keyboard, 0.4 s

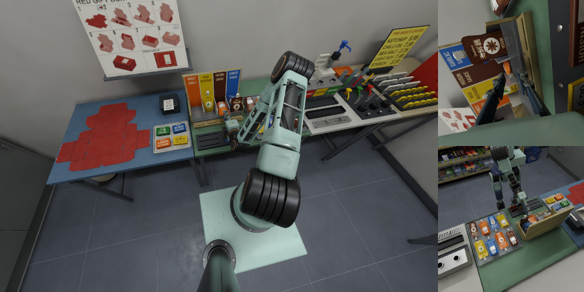R 41 679 604, -20 31 93, 7 95 -30, 32. Base. Camera 756, 0 87 50, 100 0 0

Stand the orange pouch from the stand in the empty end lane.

> x26
